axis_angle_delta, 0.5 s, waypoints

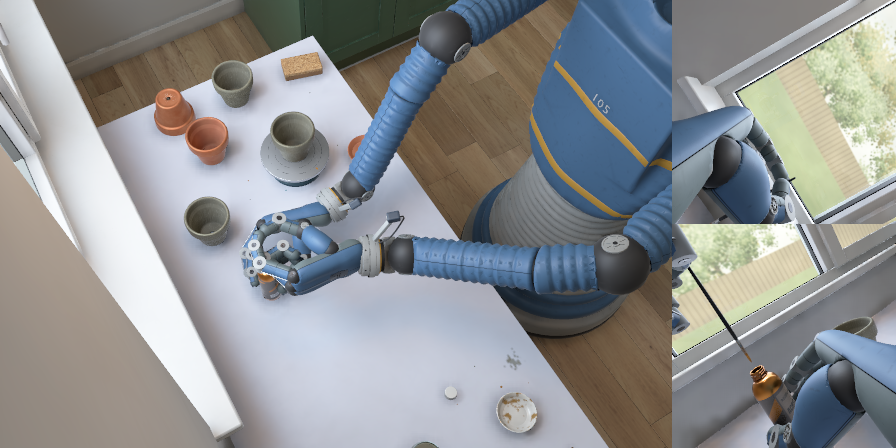R 992 -76 71, 67 61 -42, 72 -67 16, 39, tips 27 39 198, 37 104 200, 7 103 199, -22 99 194. L 993 -75 328, 46 -88 9, -88 -47 -1, 0, tips 30 -66 175, 34 -86 178, 11 -72 101, -18 -69 91. Camera 1178 590 1633, -23 -41 -89, -87 49 0

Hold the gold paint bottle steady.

right position: 0.0 0.0 0.0; rotation: -0.02 -1.00 -0.06 0.1; gripper: 2.5; thumb: 0.1 1.0 -0.2; index: 0.0 -0.7 -0.2; middle: 0.0 -0.3 -0.1; ring: 0.0 0.0 0.0
left position: -0.1 -0.1 -4.1; rotation: 0.73 0.66 0.18 0.3; gripper: 0.0; thumb: 0.1 -0.4 -0.2; index: 0.1 0.5 -0.2; middle: 0.0 0.0 0.1; ring: 0.0 0.0 0.0
